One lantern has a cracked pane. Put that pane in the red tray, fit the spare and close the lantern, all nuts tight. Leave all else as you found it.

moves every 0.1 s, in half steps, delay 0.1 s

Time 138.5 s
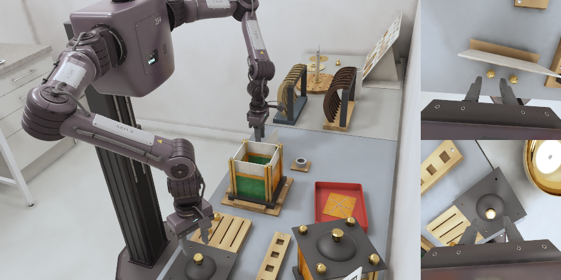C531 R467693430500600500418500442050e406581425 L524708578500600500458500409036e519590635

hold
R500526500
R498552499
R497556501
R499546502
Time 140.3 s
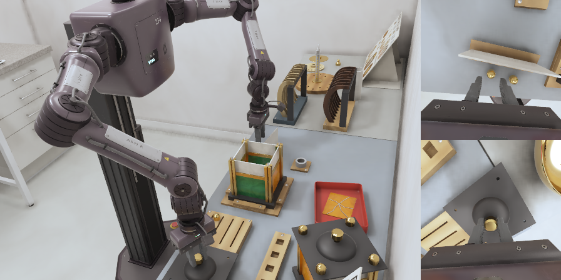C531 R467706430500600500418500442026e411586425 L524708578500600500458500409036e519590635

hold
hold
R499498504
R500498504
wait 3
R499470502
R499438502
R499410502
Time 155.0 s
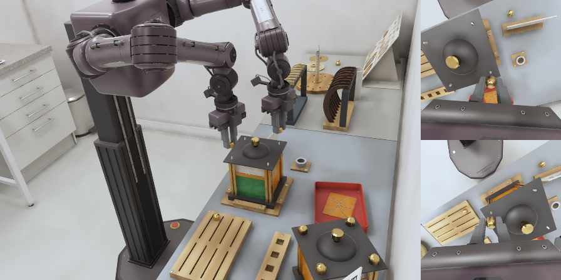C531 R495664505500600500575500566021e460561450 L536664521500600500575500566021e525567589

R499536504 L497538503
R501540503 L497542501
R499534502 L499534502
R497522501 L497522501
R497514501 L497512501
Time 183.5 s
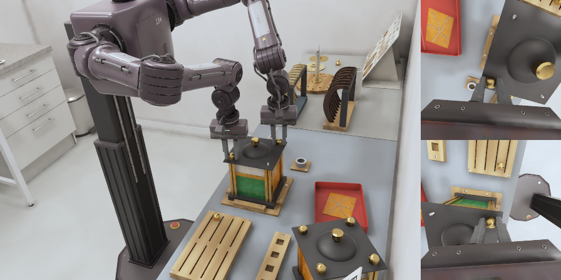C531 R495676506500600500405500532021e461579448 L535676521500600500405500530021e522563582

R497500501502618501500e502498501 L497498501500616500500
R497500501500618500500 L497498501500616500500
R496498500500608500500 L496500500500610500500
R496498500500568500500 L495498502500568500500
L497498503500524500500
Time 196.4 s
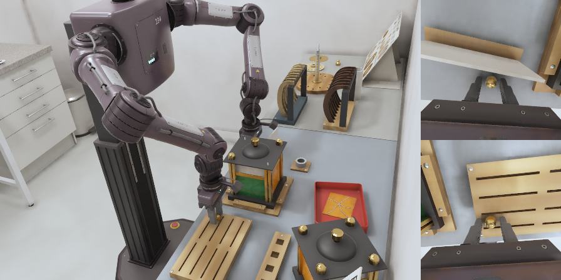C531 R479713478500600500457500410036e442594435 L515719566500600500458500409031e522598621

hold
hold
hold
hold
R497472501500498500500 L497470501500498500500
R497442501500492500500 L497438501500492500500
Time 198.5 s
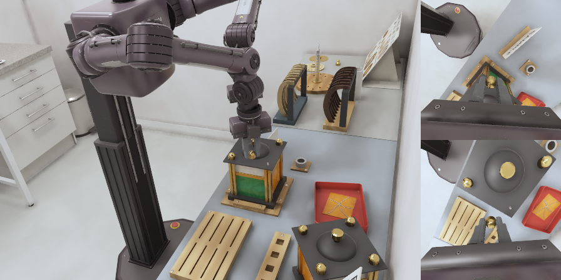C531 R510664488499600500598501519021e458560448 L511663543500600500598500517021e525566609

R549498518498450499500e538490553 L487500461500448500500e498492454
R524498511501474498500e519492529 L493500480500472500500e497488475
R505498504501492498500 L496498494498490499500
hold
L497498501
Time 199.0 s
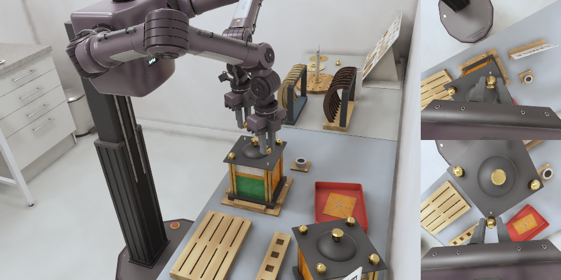C531 R522664493500600500583500556021e466558459 L508664534500600500582500557021e525565598

hold
hold
hold
R496500500
hold
hold
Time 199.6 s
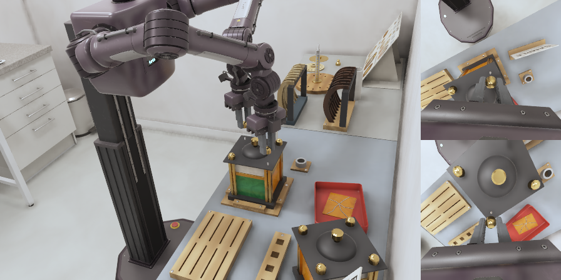C531 R522664493500600500583500556021e466558459 L508664534500600500582500557021e525565599

hold
R497516501 L497518501
R499534504 L498536499
R499540502 L498540499
R500534500 L497534501
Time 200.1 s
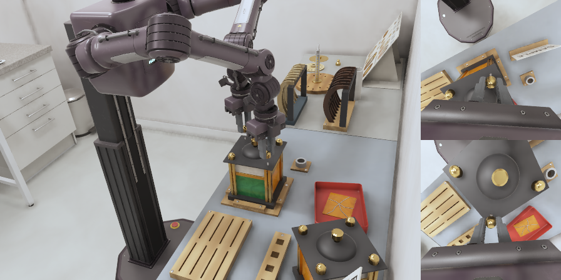C531 R522668493499600500583500556021e467560459 L508668534500600500582500557021e526567598

R497522501 L497524501
R495512502 L497514501500500500500
R496510500 L497508501
R497508501 L497508501
R497504501
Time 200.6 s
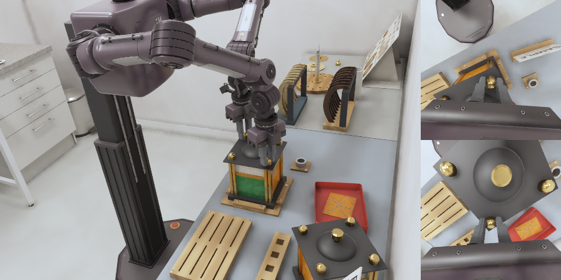C531 R522675493500600500583500556021e469564460 L508675533500600500582500557021e526571597

hold
hold
R497502501500548500500 L499500502500550500500e497484490
R497502501500598500500 L499500502500600500500
R497502501500616500500 L499500502501616498500e494472483
R497502501500618500500 L499500502501616498500
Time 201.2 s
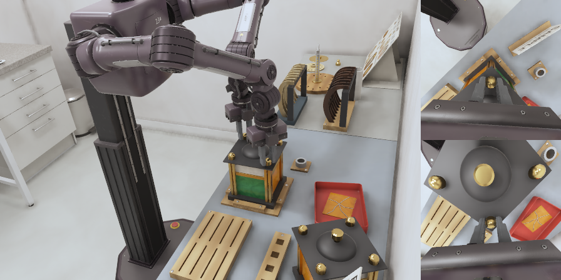C531 R522675493500600500597500523021e468567458 L508675533500600500597500522021e526569595

R497502501500618500500 L499500502501614498500e492470482
R497502501500618500500 L499500502501616498500
R497502501503616499500 L499500502501616498500e491472479
R497502501501616498500 L499500502500616500500
R496502500500618500500e500516500 L499500502500616500500e487470478
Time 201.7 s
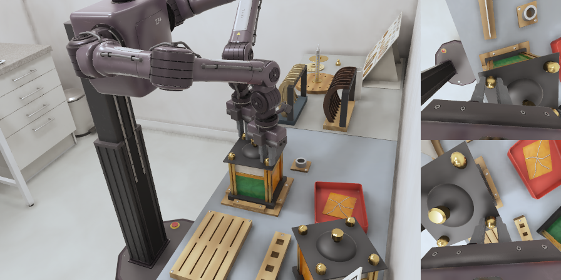C531 R522675493500600500563500422021e467577455 L508675533500600500562500422021e523560591

R497502501502618501500e501508503 L499500502499616497500e492486486
R497502501502616501500e502506501 L499500502501616498500
R497502501500616500500e503504503 L499500502500614500500e499502497
R497502501500618500500e503502503 L499500502500614500500e504506506
R497502501502618501500e503500503 L499500502500616500500e501504498
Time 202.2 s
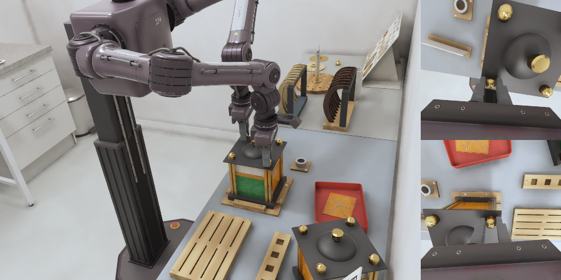C531 R522675493500600500457500410021e466579454 L508675533500600500457500410021e521556588

R497502501500618500500e503504503 L497500501500616500500e502504501
R497502501500616500500e504502506 L497500501500616500500e500502496
R497502501502616501500e503504503 L497500501500616500500e501502498
R497502501502618501500e503504503 L497500501500616500500e501502498
R497502501500618500500e503504503 L497500501500616500500e501502498
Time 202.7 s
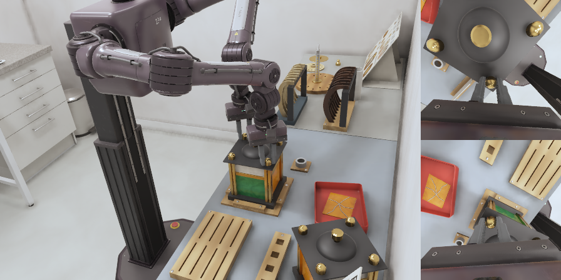C531 R522675493500600500400500499021e466578454 L508675533500600500400500499021e522556588

R497502501500616500500e503504503 L497500501500616500500e501504498
R497502501502616501500e504502506 L497500501500616500500e499500497
R497502501502618501500e503506503 L497500501500616500500e501506498
R497502501500618500500e505504504 L497500501500616500500
R497502501500608500510 L497500501500608500510
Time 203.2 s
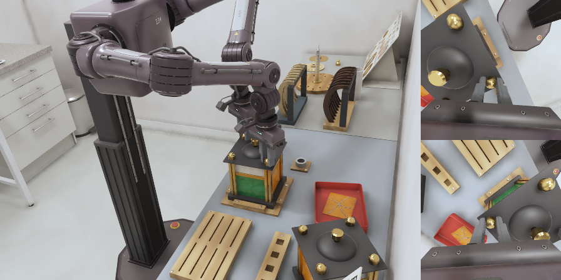C531 R522675493500600500446500584021e466579454 L508675533500600500446500584021e522556588

R497502501502566501508e504510501 L497500501500566500508
R497502501502524501500 L497500501500522500500
hold
hold
hold
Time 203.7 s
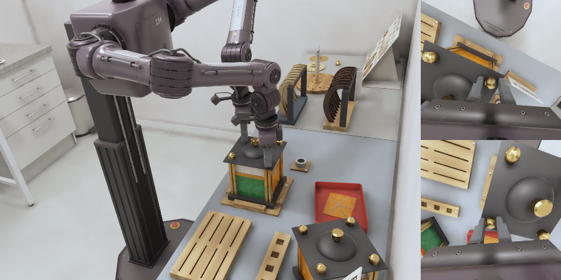C531 R522675493500600500507500600029e466579454 L508675534500600500507500600031e520553585

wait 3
R497498501 L499498502
R497498501
hold
R497498501
hold
hold
R497498501498450499500 L497498501500450500500
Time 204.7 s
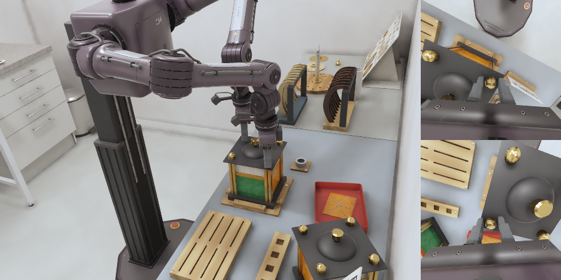C531 R522676493500600500507500600029e466579454 L508675534500600500506500600029e520553586

R497498501498400499500 L497498501500400500500
R499498504500386500500e508472512 L499500502500386500500
R499498502500386500500 L499500502500384500500
R497498501500384500500 L497500501500384500500
R497498501500384500500e509472516 L497500501500386500500
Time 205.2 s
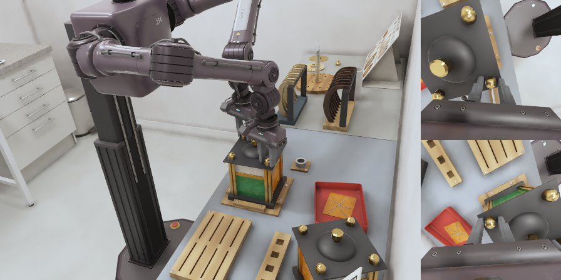C531 R522675493500600500424500565029e467574456 L508675534500600500423500564029e523560590

R498498499500384500500 L497498501500384500500
R497498501500384500500e511468523 L497498501500384500500
R497500501501384498500 L497500501500384500500
R498498499501386498500 L498500499501384498500
R496498500498386499500e506486513 L498500499500384500500e502524507
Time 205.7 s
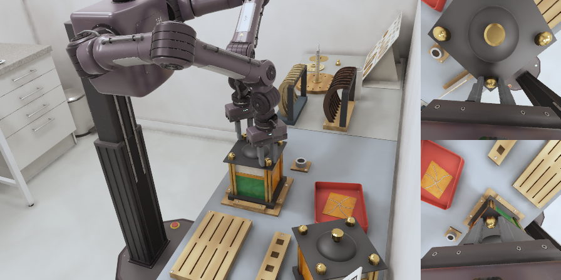C531 R522676493500600500409500459029e469565460 L508675534500600500409500459029e526569595

R497498501498384499500e502496505 L498498499500386500500
R497498501500384500500e502506501 L497498501500386500500
R498498499500384500500e503504503 L497500501500384500500
R498500499500384500500e502506501 L497500501500384500500
R497500501500384500500e502506501 L497498501500384500500
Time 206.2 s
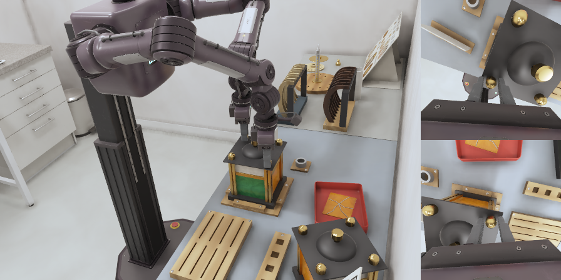C531 R522675493500600500497500400029e469563461 L508675533500600500497500400029e526576598

R497500501500386500500e503504503 L498498499500384500500e501506498
R497498501500384500500e502496505 L498500499500384500500
R497498501500384500500e504502506 L498498499500384500500e502496494
R497498501500384500500e502506501 L497498501500384500500e500494496
R498498499500384500500e501508498 L497498501500386500500e500498496
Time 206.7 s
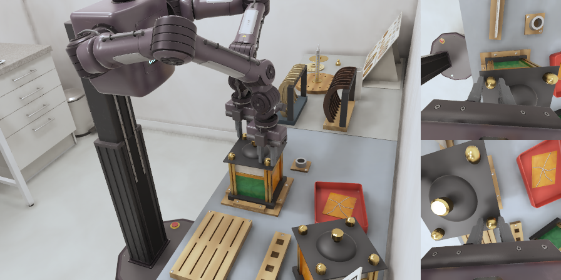C531 R522675493500600500583500444029e469563462 L508675533500600500583500445029e527578599

R498500499500384500500 L497500501500386500500e501502498
R497500501500384500500e506492513 L498498499500384500500e500508500
R497498501500394500481e506476524 L497500501499392502481
R498498499500434500500 L497500501500434500500
L499498502500478500500
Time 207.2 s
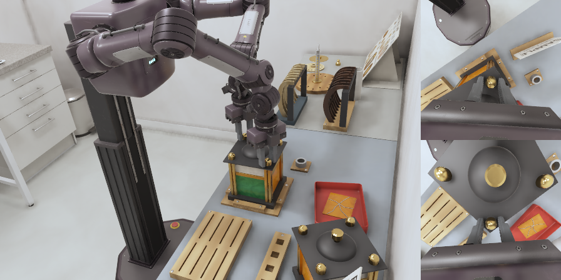C531 R522676493500600500585500553029e470559464 L508675533500600500585500553029e527580599

R496498500500498500500 L498498499
hold
hold
R497498501500508500500 L499500502500508500500e500490494
R497498501500550500500 L500500500500550500500e499462485
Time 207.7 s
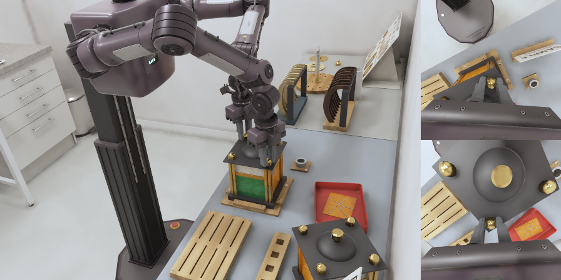C531 R522675493500600500583500555021e470558465 L508675533500600500583500556021e527581600

R497498501500594500500e495540473 L499500502501594498500
R497498501500612500500 L499500502501612498500
R496498500500616500500 L499500502501616498500
R496498500500616500500 L497500501501616498500
R496498500500618500500 L497500501501616498500
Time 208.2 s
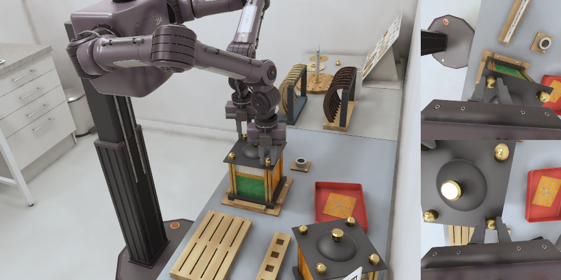C531 R522676493500600500594500467021e469566459 L508675533500600500595500467021e526573597

R496498500501618498500 L497500501500616500500e496472488
R496498500501616498500 L497500501500616500500
R496498500502616501500e498530495 L497500501499616497500
R495498502502616501500 L497500501498616499500
R495498502500616500500 L497500501500616500500e491468479
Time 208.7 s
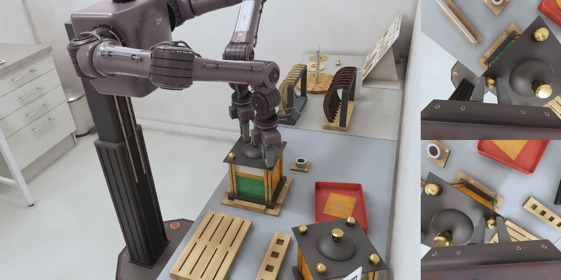C531 R523676493500600500522500403021e467575455 L508675533500600500523500403021e525566593

R495498502502616501500e499520497 L497500501500616500500
R495498502502616501500e502500505 L497500501500616500500e494484487
R495498502502616501500e504498506 L497500501500616500500e489472479
R494498504501616503500e504502506 L497500501498616499500e487470478
R494498504502616501500e504502506 L497500501498616499500e497494497
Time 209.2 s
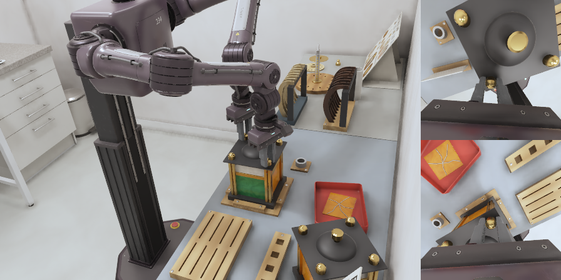C531 R523676493501600500416500447021e466578454 L508675533499600500415500447021e522557588

R496498505500616500500e503504503 L497500501500614500500e501504498
R496498505502616501500e504502506 L499500502500614500500e503508499
R496498505502616501500e503504503 L499500502500616500500e503506499
R497498503502616501500e504502506 L499500502500616500500e499498497
R497498503502616501500e504500506 L499500502500616500500e501506498
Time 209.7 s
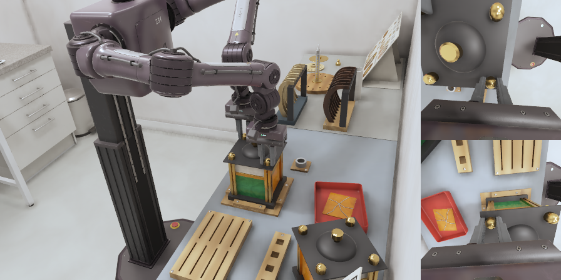C531 R522676493500600500410501543021e466579454 L508675533500600500410499543021e522556587

R497498503500616500500e505504504 L499500502500616500500
R497498503502616501500e504500506 L499500502498616499500e495490492
R497498503502608501510 L499500502498608499510e487480482
R497498503500566500508 L499500502500566500508
R497498501500522500500 L499500502501522498500
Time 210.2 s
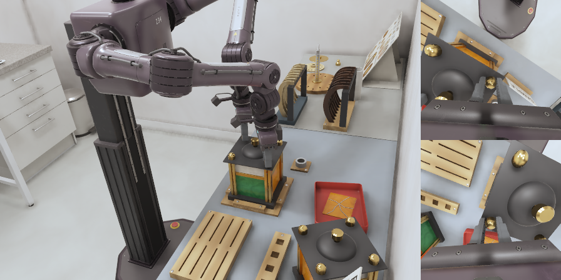C531 R522676493500600500497500600021e466579454 L508675533500600500497500600021e520553585

hold
hold
hold
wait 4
L496498500
hold
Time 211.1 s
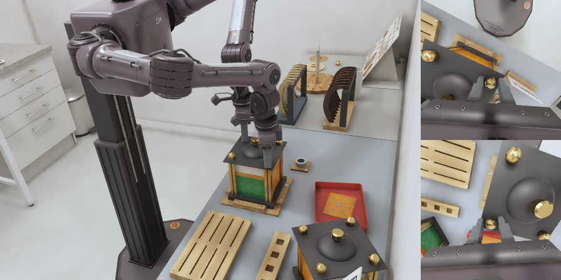C531 R522676493500600500507500600029e466580454 L508676533500600500506500600029e519552584

hold
hold
R499498502500450500500e508482507 L497500501500450500500
R499498502500400500500 L497500501500400500500
R499498502500386500500 L499498502500386500500
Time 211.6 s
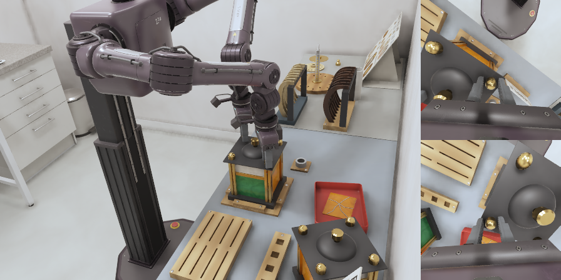C531 R522676493500600500480500598029e466578454 L508676533500600500480500598029e520553585

R497500501500386500500e507472511 L499498502500386500500
R497498501500386500500 L497500501500384500500
R497496501498384499500 L498500499500384500500
R497498501498384499500e508468518 L498498499500384500500
R497498501500384500500 L497498501500384500500
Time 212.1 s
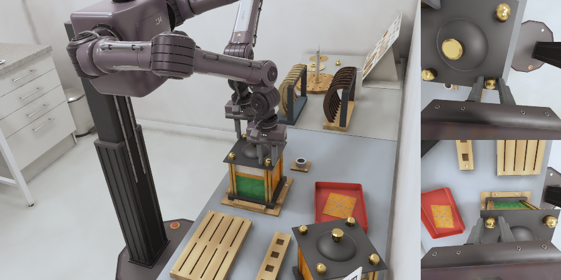C531 R522676493500600500403500525029e468570457 L508676533499600500403499525029e524563591

R498498499500384500500 L499498502501384498500e507526511
R497500501500384500500e504484512 L499500502501384498500
R497498501500386500500e504494508 L498500499500386500500
R496498499500386500500e504496508 L496498499500386500500
R497498501501384498500e504502506 L497498501501384498500
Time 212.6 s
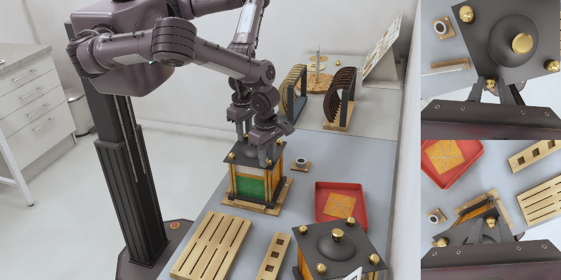C531 R522675493500600500435500424029e469563461 L508675533499600500435500424029e526571595

R497500501500384500500e502508501 L497500501500384500500
R498498499500384500500e503512499 L498498499500384500500
R497498501500384500500e503512499 L497498501500384500500
R497498501501384498500 L497500501500384500500e500522504
R498500499500384500500e504496508 L497500501500384500500e499502497
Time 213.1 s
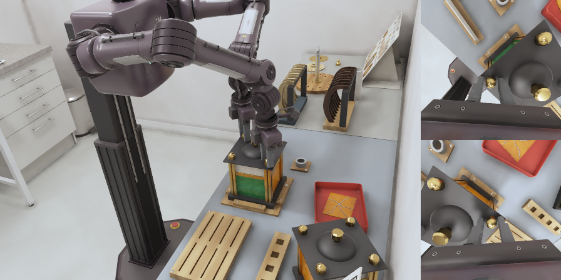C531 R522675493499600500530500405029e469564461 L508675533500600500530500405029e526578599

R497498501500384500500e502508501 L498498499500384500500
R496500500500384500500e502506501 L497498501500384500500e500496496
R497498501500386500500e503502503 L497500501500386500500
R497498501500386500500e503504503 L498498499500386500500e500498496
R497500501500384500500 L497498501500384500500e500498494
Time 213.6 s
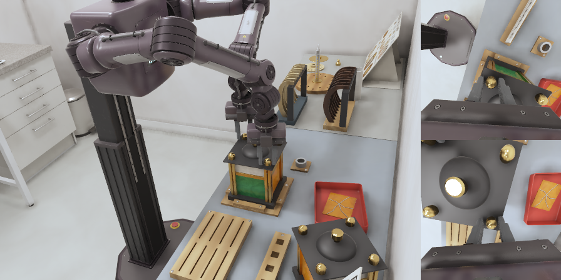C531 R522676493500600500599500485029e469563461 L508676533500600500599500485029e527579599

R498498499500392500481 L497498501500392500481
R498498499500434500500 L497500501500434500500
R497498501500478500500 L499500502500478500500
hold
hold
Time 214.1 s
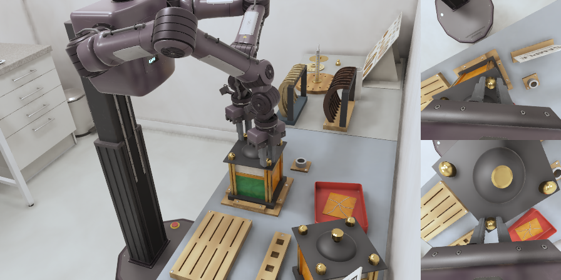C531 R522676493499600500583501556021e470559464 L508676534500600500582500557021e526580599

hold
R498498499501508498500 L498498499500508500500
R498498499501550498500 L498498499500550500500e502484494
R498498499500594500500 L498498499500594500500
R498498499500612500500 L498498499500612500500e499476491
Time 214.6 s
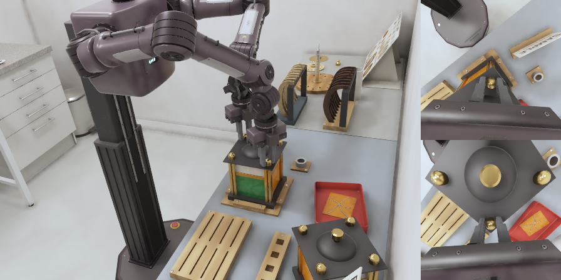C531 R522676494500600500595500532021e470561463 L508676534500600500595500533021e526579598

R496498499500616500500 L498498499500616500500
R496498499500616500500 L496498499500616500500e498472489
R496498500500616500500 L496498499500616500500
R496498500500616500500 L496498499500616500500e496470483
R494498500500616500500 L496498500500616500500
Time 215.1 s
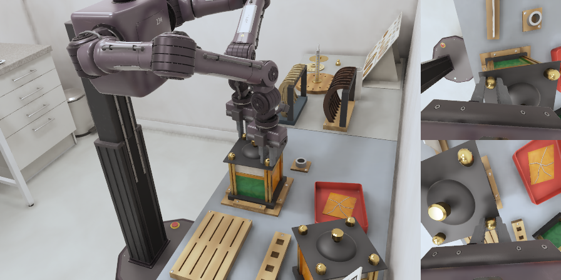C531 R523676493500600500570500429021e468570457 L508676534500600500571500429021e526572596

R494498500502616501500 L496498500500616500500
R493498502502614501500 L496498500498616499500e492474482
R493498502500614500500 L496498500498616499500
R493498502500616500500e502512501 L496498500500614500500
R492498504500616500500e502498505 L496498500500616500500
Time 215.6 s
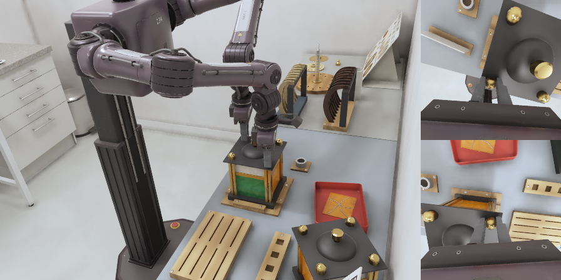C531 R523676493500600500478500402021e466579454 L508676533500600500478500402021e524563592

R494498504502614501500e504500506 L496498500498616499500e487468478
R494498504502614501500e504498506 L496498500498616499500e490476486
R494498504502616501500e504504506 L496498500500616500500e495494490
R496498505500616500500e504502506 L496498500500616500500e498500493
R496498505500614500500e504502506 L497498501500616500500e500500496
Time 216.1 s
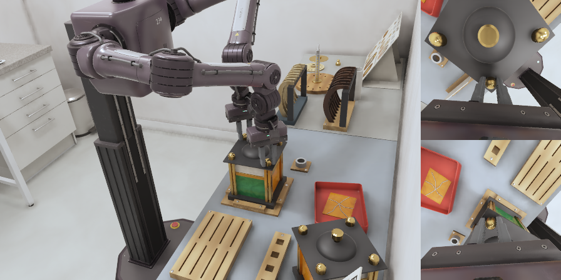C531 R522676493500600500401500489021e466579454 L508676533500600500401500488021e522557588

R496498505502614501500e504502506 L497498501500616500500e502506501
R496498505502616501500e504500506 L497498501500616500500e501506498
R498498506500616500500e503504503 L497498501500614500500e501502498
R499498504500616500500e504500506 L497498501500616500500e501504498
R499498504501616498500e503502503 L497498501500616500500e499500497
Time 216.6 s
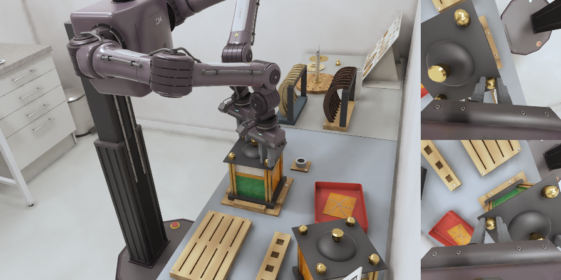C531 R522676493500600499438500578021e466579454 L508676533500600500437500578021e522556587

R499498504501606498510e503498503 L497498501500608500510
R499498502502566501508 L497498501500566500508
R499498502 L497498501500522500500
R499498502501504498500
hold
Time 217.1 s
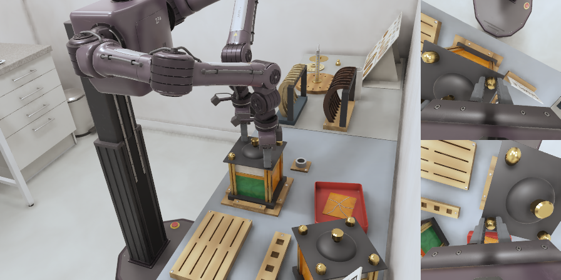C531 R522676493500600500507500600023e466578454 L508676533500600500507500600029e521554586

hold
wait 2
R497498501500450500500 L499500502500450500500
R497498501500400500500e508474512 L499500502500400500500
R499498502498384499500 L497498501500386500500
R499498502498384499500 L497498501500384500500
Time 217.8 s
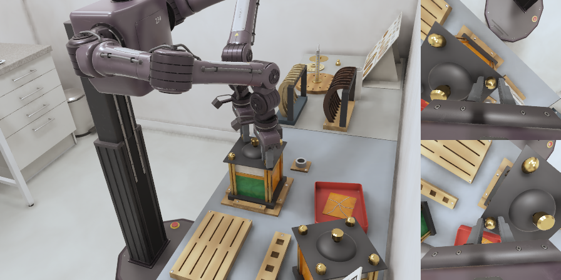C531 R522676493500600500480500598029e467576455 L508676533500600500480500598029e522557588

R497498501500384500500e510472519 L497500501500384500500
R497498501500384500500 L498500499501384498500
R497498501500384500500e507466520 L498498499501384498500
R497498501500384500500 L498498499498384499500e505526510
R498498499498386499500e506486513 L499498502498386499500
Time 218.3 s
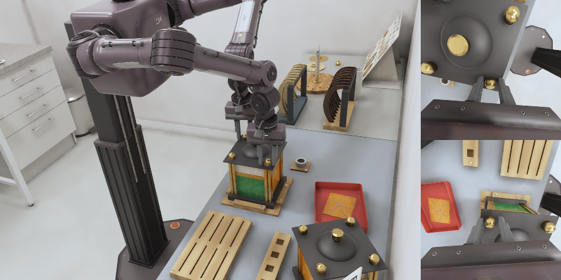C531 R522676494500600500401500513029e469567459 L508676533500600501401500513029e525567593

R497498501501386498500 L497498501500386500500
R496500499500386500500e502496505 L497500501500384500500
R498498499500384500500e502498505 L498500499500384500500
R497500501500384500500e503504503 L498500499500384500500
R497498501500384500500e502506501 L497498501500384500500
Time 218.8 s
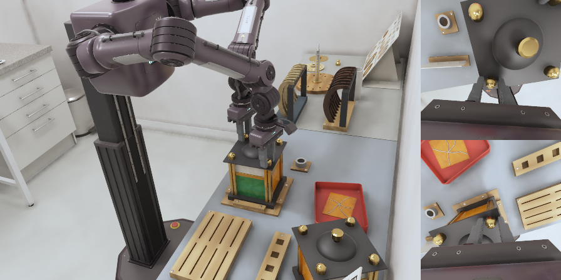C531 R522676493500600500444500417029e469563461 L508676533500600500444500417029e526574597

R497498501500384500500e502508501 L497498501500384500500
R497498501501384498500e502506501 L497500501500384500500e500510500
R497498501501384498500e501498503 L497500501500384500500e500500496
R498498499500384500500e505498508 L498498499500384500500
R497500501498384499500e504502506 L497498501502384501500e500500496
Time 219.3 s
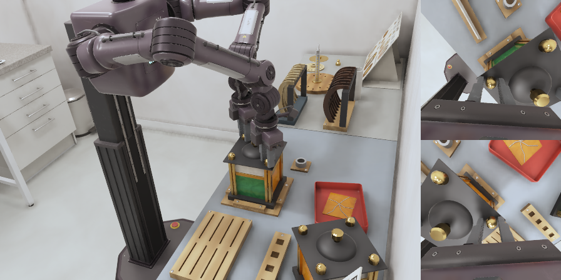C531 R522676493500600500550500414029e469563461 L508676533500600499551499414029e527579599

R496500500498384499500e502506501 L497498501500384500500
R496500500500384500500e501510498 L498498499500386500500e500498496
R498498499500386500500 L497500501500384500500e501496496
R498498499500386500500 L498498499500384500500e501498496
R497498501500392500481e509480522 L497498501500394500481e499496497
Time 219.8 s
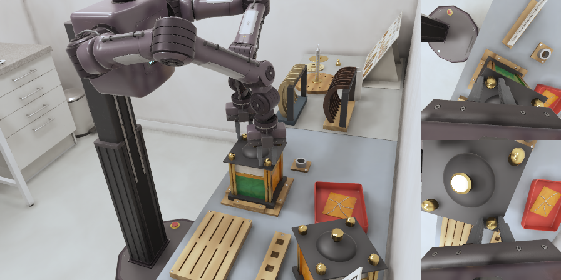C531 R522676493500600500600500507029e469562462 L508676533500600500600500508029e526579598

R499498502500432500500 L497498501500434500500
L497500501500478500500
hold
hold
hold
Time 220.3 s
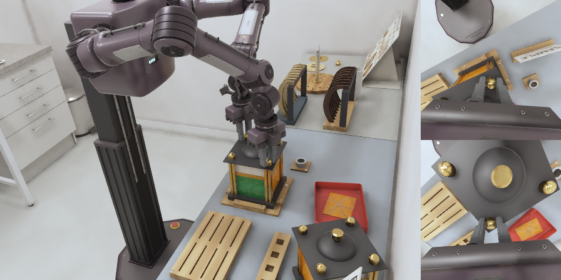C531 R522676493500600500583500556021e470559465 L508676534500600500582500557021e526579598

R498498499500508500500 L498498499500508500500
R498498499500550500500 L498498499500550500500
R498498499500594500500 L498498499500594500500e499478491
R498498499500612500500 L498498499500612500500
R498498499500614500500 L498498499500614500500e497472486
